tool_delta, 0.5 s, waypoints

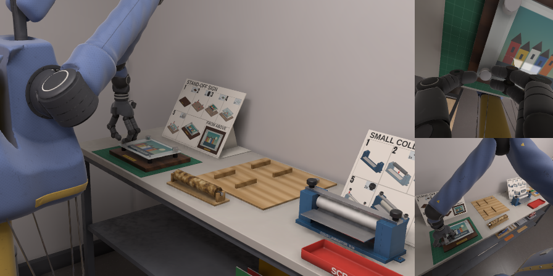R -351 703 2300, 0 100 -1, 80 -1 -60, 24, tips 0 -24 158, 15 22 160, -15 23 160. Camera 766, 0 29 96, 100 -1 0

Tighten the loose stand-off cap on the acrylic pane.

R498502500500500406501t500500500i500500500m500500500
